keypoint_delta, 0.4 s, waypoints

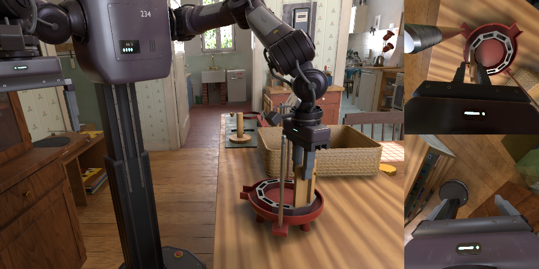R -287 110 402, 0 100 0, -75 0 -66, 110. L 224 284 544, 0 100 1, -25 -1 97, 28. Base. Camera 447, -2 31 95, 100 6 0

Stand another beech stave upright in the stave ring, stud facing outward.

R500500500 L502470501498500499502500500 B500500500
